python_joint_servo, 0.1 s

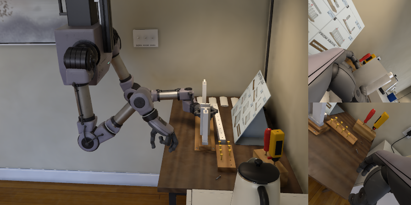R joints -3 2 138 -1 -106 0, 370 -287 156, -13 -5 -99, 99 0 -13, 54, tips 15 12 124, 24 81 126, 5 81 125, -11 40 66, -27 38 59. L joints 14 8 79 99 -60 4, 551 80 135, -10 -99 6, -99 10 -1, 26, tips 17 -19 109, 24 -75 109, 5 -45 62, -12 -43 55, -28 -41 51. Torso joints 523. Base. Camera 503 -1520 853, -12 92 -37, 99 12 -3
right.servo_j([-0.046, 0.043, 2.416, -0.010, -1.855, -0.009])
right.gripper.move(0.054)
right.move_thumb(0.015, 0.012, 0.124)
right.move_index(0.024, 0.081, 0.126)
right.move_middle(0.005, 0.081, 0.125)
right.move_ring(-0.011, 0.040, 0.066)
right.move_little(-0.027, 0.038, 0.059)
left.servo_j([0.247, 0.142, 1.381, 1.735, -1.050, 0.068])
left.gripper.move(0.026)
left.move_thumb(0.017, -0.019, 0.109)
left.move_index(0.024, -0.075, 0.109)
left.move_middle(0.005, -0.045, 0.062)
left.move_ring(-0.012, -0.043, 0.055)
left.move_little(-0.028, -0.041, 0.051)
torso.move(0.523)
base.move(0.000, 0.000, 0.000)

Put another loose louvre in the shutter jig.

right.move_index(0.024, 0.082, 0.126)
right.move_middle(0.005, 0.082, 0.125)
left.servo_j([0.246, 0.142, 1.379, 1.736, -1.051, 0.064])
left.gripper.move(0.012)
left.move_thumb(0.016, -0.021, 0.108)
left.move_index(0.023, -0.073, 0.109)
